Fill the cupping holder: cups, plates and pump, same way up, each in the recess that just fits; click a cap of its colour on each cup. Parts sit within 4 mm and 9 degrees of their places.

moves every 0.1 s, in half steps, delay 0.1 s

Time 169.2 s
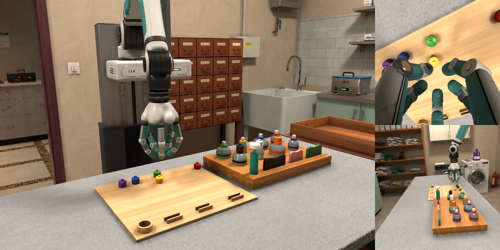C513 R480570463500600500570500429033t500476647i523493647m514520646r486520647l477493647e463425517

R497532503
R500508503497498500500
hold
hold
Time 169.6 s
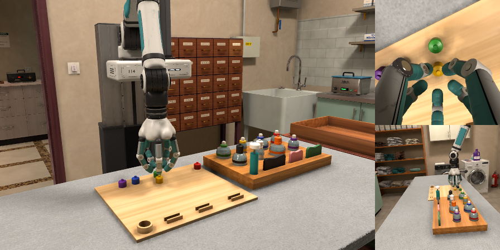C513 R478581463500600500571500429033t500476647i523493647m514520646r486520647l477493647e464430512

R500518500
R500536500
R499538501
R497528503
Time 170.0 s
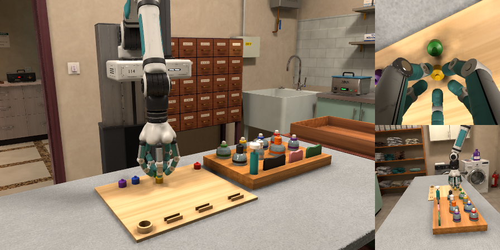C513 R478584463500600500571500430033t500476647i523493647m514520646r486520647l477493647e464434510

R499514501
hold
R499498501
hold
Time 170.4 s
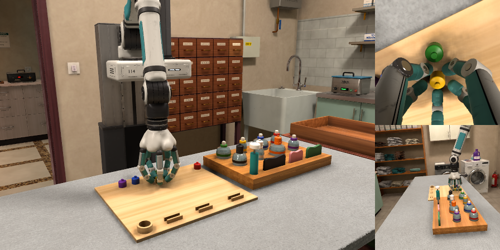C513 R478590463500600499571500430033t500476647i523493647m514520646r486520647l477493647e465437509

Rt500502500i499500500r501499500l502500500
Rt500506500i495501500m498497500r503496500l505501500
hold
Rt500506500i495502500m497497500r503496500l505502500
Rt500506500i495502500m497496500r503496500l505502500
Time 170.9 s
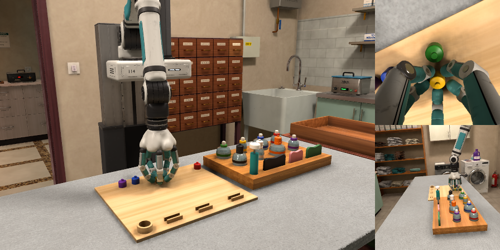C513 R478590463500600499571500430025t500481647i520493647m513518646r488517647l481494647e465437509

Rt500506500i495502500r503496500l505502500
Rt500501499i495502499m497496500r500500499l506502499
Rt500504497m498497498r503496497l504501497
Rt500507496i492503495m495493496r506492495l508502495
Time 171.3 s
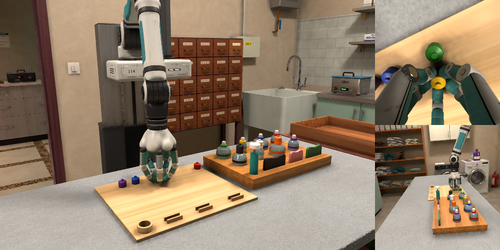C513 R478589463500600499571500430021t500483648i517495648m511516647r489516648l483495648e465436509

Rt500511495i488504492m493490493r508488493l512504492
R499496501i487504492m493490493r508488493
R499478501
R499454501t500509495i488503494l512503494
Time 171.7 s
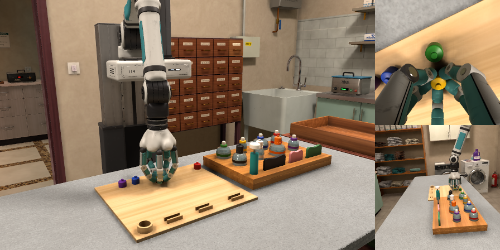C513 R478589463500600500571500430019t500485647i516495646m511515646r489515647l484495646e465436509

R499424501r508489493
R503406506
R524408519
R549426536
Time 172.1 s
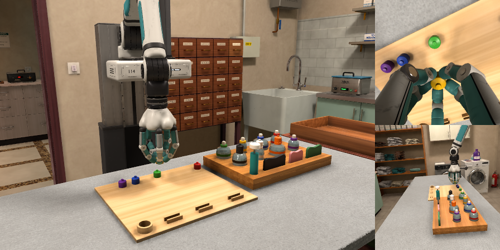C513 R479572463500600499571499429019t500485647i516495646m511515646r489515647l484495646e463425516

R570454552
R580478559
R586492562
R584498563
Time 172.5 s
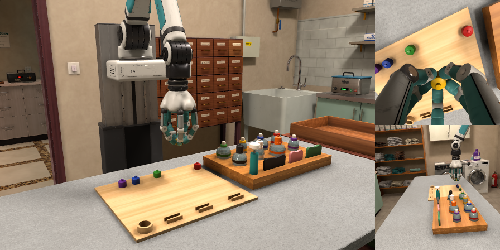C513 R493563473500600499571500430019t500485647i516495646m511515646r489515647l484495646e469417526

R584498563
R583498562
R584498560
R586498562
